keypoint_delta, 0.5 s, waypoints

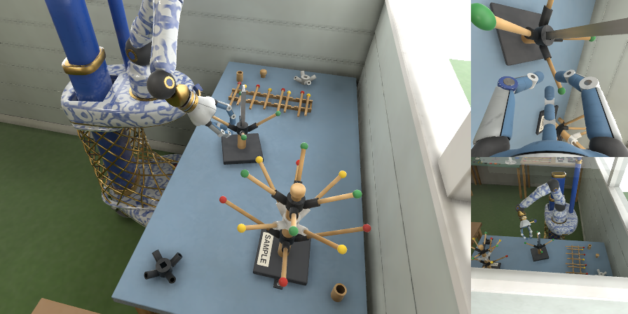R -17 642 765, 67 72 21, 71 -53 -47, 22, tips 0 -19 147, 17 10 147, -17 10 147. Base. Camera 819, 1 71 70, 100 -1 0

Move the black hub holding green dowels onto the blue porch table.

R526489517452527491454531545t500500500i500500500m500500500 B500500500
